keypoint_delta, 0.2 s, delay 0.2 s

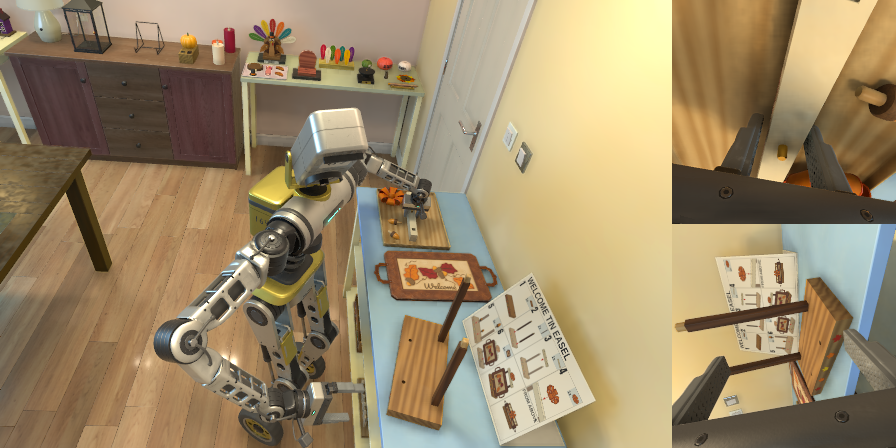R 144 1074 545, 95 23 18, -21 97 -16, 110. L 448 1205 1477, 2 94 34, -100 0 5, 40. Base. Camera 1233, 6 66 75, 100 -10 0

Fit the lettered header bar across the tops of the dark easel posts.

L500500500540500497460500501 B500500500
